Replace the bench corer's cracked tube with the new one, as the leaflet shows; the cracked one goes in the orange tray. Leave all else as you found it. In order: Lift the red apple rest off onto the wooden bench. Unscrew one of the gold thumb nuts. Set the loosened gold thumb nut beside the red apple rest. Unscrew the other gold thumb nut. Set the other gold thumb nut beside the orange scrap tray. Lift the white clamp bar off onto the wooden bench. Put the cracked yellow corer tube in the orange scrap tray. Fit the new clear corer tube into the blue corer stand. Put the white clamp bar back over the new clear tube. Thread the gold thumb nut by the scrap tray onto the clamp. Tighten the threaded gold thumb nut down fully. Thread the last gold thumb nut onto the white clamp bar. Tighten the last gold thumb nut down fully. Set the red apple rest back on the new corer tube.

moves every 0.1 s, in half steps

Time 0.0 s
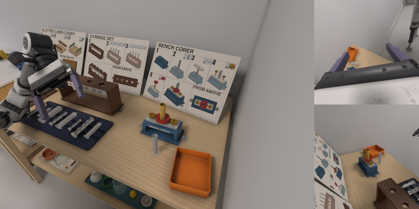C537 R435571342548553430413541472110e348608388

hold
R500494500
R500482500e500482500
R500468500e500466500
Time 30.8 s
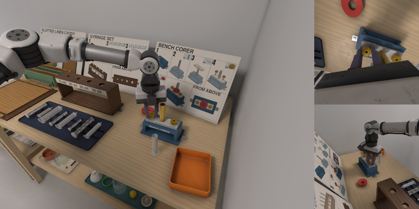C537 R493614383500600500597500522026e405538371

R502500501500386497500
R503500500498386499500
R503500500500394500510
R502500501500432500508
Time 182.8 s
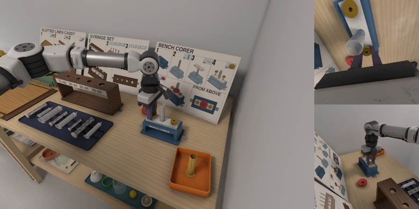C537 R493615383500600500453500412025e404549374

R500500500502610501500
R500500500500598500500
R500500500500584500500
R500500500500578500500
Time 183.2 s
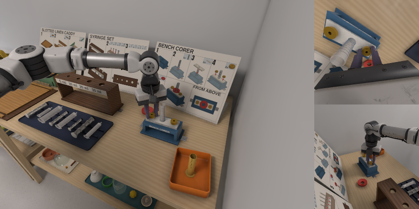C537 R493615383500600500404500471026e403551374

R500500500500574500500
R500500500500480500500
hold
hold
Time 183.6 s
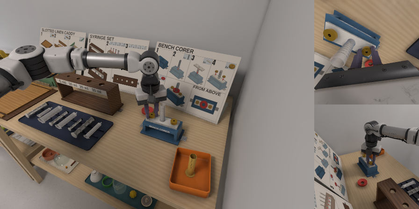C537 R493615383500600500405500470025e403551374

hold
hold
R500500500500500500510
R500500500500500500508
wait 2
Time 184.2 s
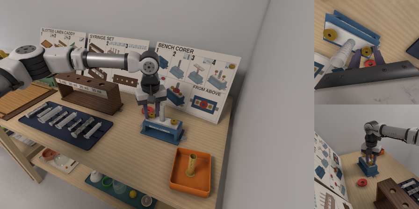C537 R493615383500600500405500470035e404551374

R500496500
R500482500
R498470506501494498505
R495468522505476491500
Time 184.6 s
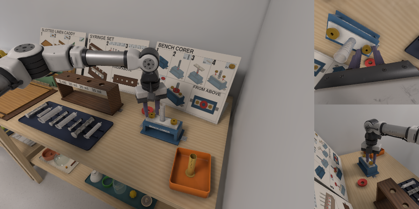C537 R493611384500600500405500468033e403549374

R491478539510454482514
R486490554510428472500
R487500559509410461522
R487504562504402451500
